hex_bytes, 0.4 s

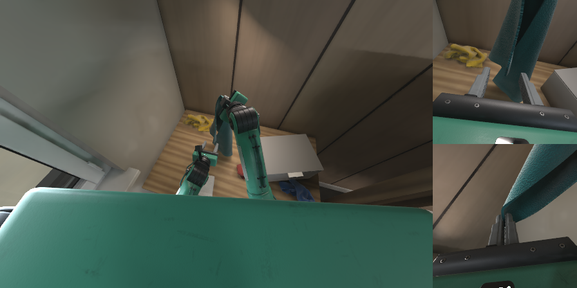R 38 420 485, -22 38 90, -55 71 -44, 4. L -28 628 386, 23 34 91, 97 -1 -24, 52. Base. Head 3 58. Camera 1702, 0 85 53, 100 0 0

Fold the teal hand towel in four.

800800805800800800F2F7F880D8D77827FA82C8DE800800800800800
